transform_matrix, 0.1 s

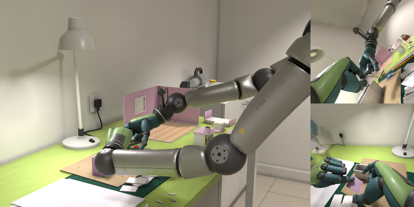R 666 132 106, -11 69 -71, 99 16 1, 45, tips 15 6 125, 15 88 125, 6 44 74, -10 40 66, -22 39 60. L 659 170 114, 51 -66 -55, -11 58 -81, 0, tips 15 -37 125, 17 -50 125, 6 -44 65, -10 -41 58, -22 -41 52. Camera -103 1117 506, 55 -81 -20, -83 -56 0
right matrix: -0.124 0.986 -0.108 0.666 0.703 0.164 0.692 0.132 0.700 0.010 -0.714 0.106; gripper: 0.045; thumb: 0.015 0.006 0.125; index: 0.015 0.088 0.125; middle: 0.006 0.044 0.074; ring: -0.010 0.040 0.066; little: -0.022 0.039 0.060
left matrix: -0.853 -0.112 0.509 0.659 -0.472 0.582 -0.662 0.170 -0.222 -0.805 -0.550 0.114; gripper: 0.000; thumb: 0.015 -0.037 0.125; index: 0.017 -0.050 0.125; middle: 0.006 -0.044 0.065; ring: -0.010 -0.041 0.058; little: -0.022 -0.041 0.052

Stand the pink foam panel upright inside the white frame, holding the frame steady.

right matrix: -0.124 0.986 -0.108 0.666 0.703 0.164 0.692 0.131 0.700 0.010 -0.714 0.107; thumb: 0.015 0.006 0.124; index: 0.015 0.088 0.126; middle: 0.006 0.043 0.075; ring: -0.010 0.040 0.065; little: -0.022 0.039 0.059
left matrix: -0.853 -0.112 0.509 0.658 -0.472 0.582 -0.662 0.170 -0.222 -0.805 -0.550 0.115; thumb: 0.016 -0.048 0.122; index: 0.018 -0.044 0.123; middle: 0.006 -0.045 0.065; ring: -0.011 -0.042 0.058; little: -0.021 -0.040 0.053
